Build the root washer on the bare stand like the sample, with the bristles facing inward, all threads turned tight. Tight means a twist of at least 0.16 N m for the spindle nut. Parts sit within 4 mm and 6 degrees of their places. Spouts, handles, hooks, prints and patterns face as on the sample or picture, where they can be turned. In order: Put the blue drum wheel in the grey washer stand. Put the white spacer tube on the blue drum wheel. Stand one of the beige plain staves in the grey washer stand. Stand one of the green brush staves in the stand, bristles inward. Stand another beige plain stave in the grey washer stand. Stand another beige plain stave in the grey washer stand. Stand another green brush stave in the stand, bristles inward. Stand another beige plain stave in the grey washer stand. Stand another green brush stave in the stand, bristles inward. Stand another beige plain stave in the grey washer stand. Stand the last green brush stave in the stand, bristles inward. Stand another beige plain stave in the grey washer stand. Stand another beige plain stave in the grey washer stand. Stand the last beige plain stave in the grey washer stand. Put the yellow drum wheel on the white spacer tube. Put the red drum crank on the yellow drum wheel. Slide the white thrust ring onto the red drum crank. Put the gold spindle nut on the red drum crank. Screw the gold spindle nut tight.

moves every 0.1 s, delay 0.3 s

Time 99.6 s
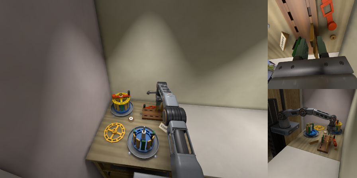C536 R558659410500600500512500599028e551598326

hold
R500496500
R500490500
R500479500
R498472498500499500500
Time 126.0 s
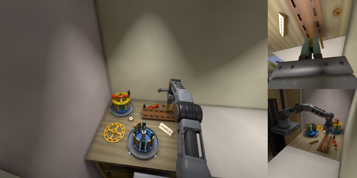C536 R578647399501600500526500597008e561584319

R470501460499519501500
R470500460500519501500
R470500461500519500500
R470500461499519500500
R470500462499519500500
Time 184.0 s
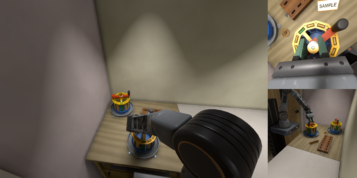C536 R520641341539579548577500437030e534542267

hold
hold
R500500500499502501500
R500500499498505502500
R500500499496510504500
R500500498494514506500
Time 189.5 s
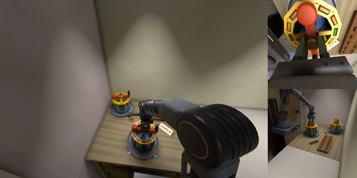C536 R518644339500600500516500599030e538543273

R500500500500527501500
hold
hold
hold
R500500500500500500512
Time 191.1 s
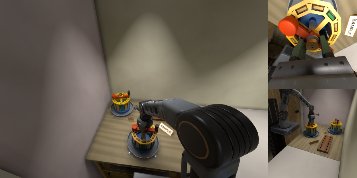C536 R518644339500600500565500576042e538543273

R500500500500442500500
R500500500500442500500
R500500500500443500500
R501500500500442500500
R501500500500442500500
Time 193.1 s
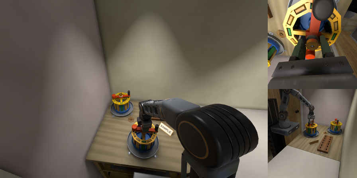C536 R518644339500600500531500405042e538543273

R500500500500444500500
R501500500500446500500
R500500500500459500500
R500500500500479500500
hold
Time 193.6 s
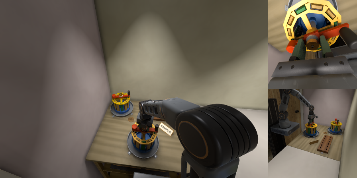C536 R518644339500600500595500468042e538543274

hold
R500500500500500500460
R500500500500500500460
R500500500500500500460
R500500500500500500463
hold
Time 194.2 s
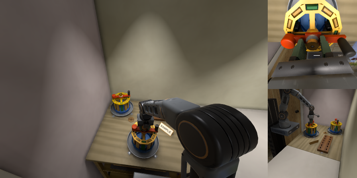C536 R518644339500600500600500506042e538543274

hold
R500500500500512500500
R500500500500532500500
R500500500500548500500
R500500500500554500500
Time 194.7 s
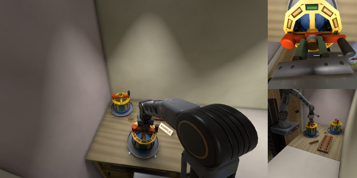C536 R518644339500600500600500506030e538543274

R500500500500556500500
R500500500500558500500
R500500500500558500500
R500500500500558500500
R500500500500558500500
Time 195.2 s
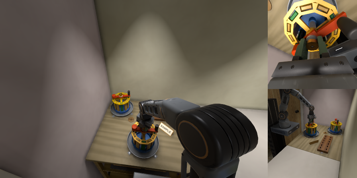C536 R518644339500600500574500433030e538543274

R500500500500558500500
R500500500500558500500
R500500500500557500500
R500500500500558500500
R500500500500558500500
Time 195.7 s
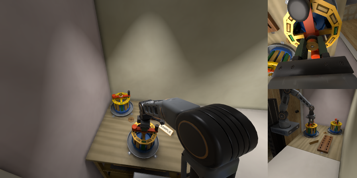C536 R519644339500600500478500402030e538543274

R500500500500558500500
R500500500500558500500
R500500500500558500500
R500500500500557500500
R500500500500558500500
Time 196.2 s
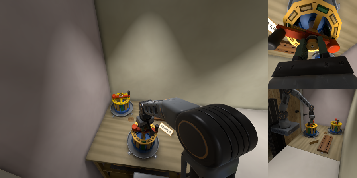C536 R519644339501600500405501469030e538543274

R500500500500558500500
R500500500500558500500
R500500500500558500500
R500500500500558500500
R500500500500558500500
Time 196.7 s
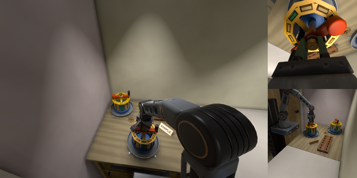C536 R518644339500600500425500567030e538543274

R500500500500558500500
R500500500500557500500
R500500500500557500500
R500500500500554500500
R500500500500542500500
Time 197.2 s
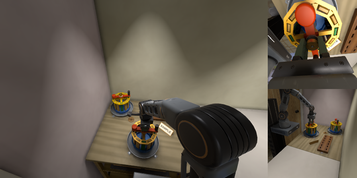C536 R518644339500600500520500598030e538543274

R500500500500521500500
hold
hold
R500500500500500500512
hold
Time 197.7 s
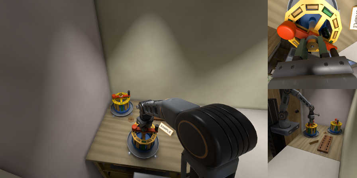C536 R518644339500600500584500555030e538543274

hold
hold
hold
hold
R500500500500496500500
R500500500500479500500
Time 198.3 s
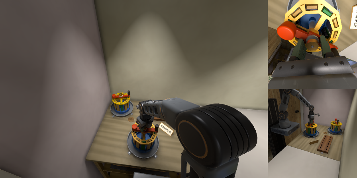C536 R518644339500600500584500554042e538543274

R500500500500460500500
R500500500500448500500
R500500500500444500500
R500500500500443500500
R500500500500442500500
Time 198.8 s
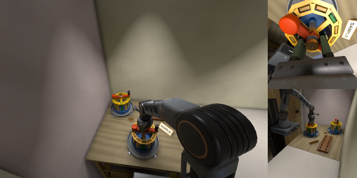C536 R518644339500600500557500582042e538543274

R500500500500442500500
R500500500500442500500
R501500500500442500500
R501500500500443500500
R500500500500443500500
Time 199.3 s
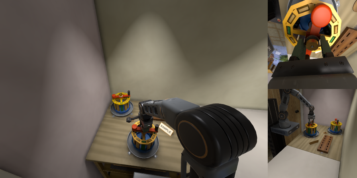C536 R518644339500600500458500591042e538543274

R500500500500442500500
R500500500500442500500
R500500500500442500500
R500500500500442500500
R500500500500442499500
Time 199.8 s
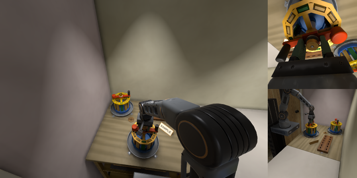C536 R519644339500600500400500510042e538543274

R500499500500442499500
R500499500500442500500
R500500500500443500500
R500500500500443500500
R500500500500442500500
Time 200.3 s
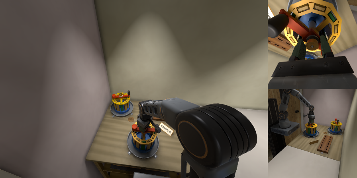C536 R518644339501600500442501419042e538543274

R500500500500442500500
R501500500500442500500
R500500500500442500500
R500500500500443500500
R500500500500443500500
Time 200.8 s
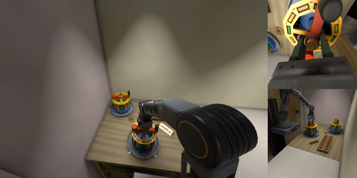C536 R518644339500600500541500409042e538543274

R500500500500444500500
R500500500500450500500
R500500500500468500500
hold
hold
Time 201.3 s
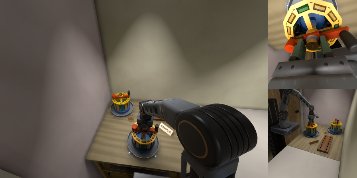C536 R518644339500600500599500486042e538543274

R500500500500500500460
R500500500500500500460
R500500500500500500460
R500500500500501500463
hold
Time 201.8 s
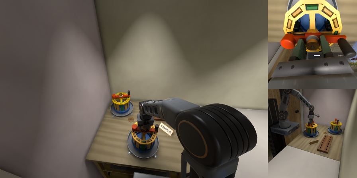C536 R518644339500600500600500506042e538543274

hold
R500500500500503500500
R500500500500521500500
R500500500500540500500
R500500500500552500500
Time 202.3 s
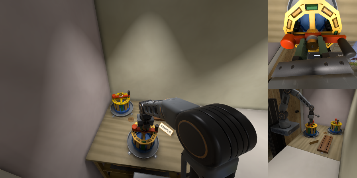C536 R518644339500600500600500505031e538543274

R500500500500556500500
R500500500500558500500
R500500500500558500500
R500500500500558500500
R500500500500558500500
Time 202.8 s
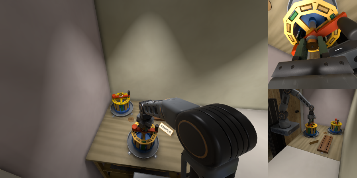C536 R518644339500600500574500433031e538543274

R500500500500558500500
R500500500500557500500
R500500500500558500500
R500500500500558500500
R500500500500558500500
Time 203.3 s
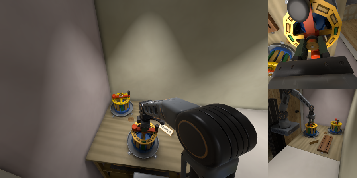C536 R519644339500600500489500401031e538543274

R500500500500557500500
R500500500500558500500
R500500500500558500500
R500500500500558500500
R500500500500558500500
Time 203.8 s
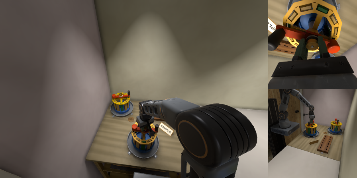C536 R519644339500600500405500469031e538543274

R500500500500557500500
R500500500500558500500
R500500500500558500500
R500500500500558500500
R500500500500558500500
